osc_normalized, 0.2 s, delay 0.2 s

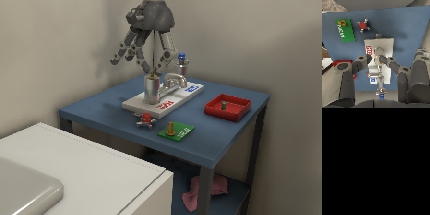R 626 106 133, 0 0 -100, 100 7 0, 18, tips 0 -24 174, 30 112 167, 0 17 175, -30 112 167. Base. Camera 51 741 369, 59 -71 -38, -75 -66 4

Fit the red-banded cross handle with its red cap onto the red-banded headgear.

[-0.112, 0.154, -0.136, -0.001, 0.001, 0.169, 0.59, 0.000, 0.000, 0.000, 0.000, 0.000, 0.005, 0.000, 0.000, 0.000, 0.000, -0.001, 0.006, 0.000, 0.000, 0.000]
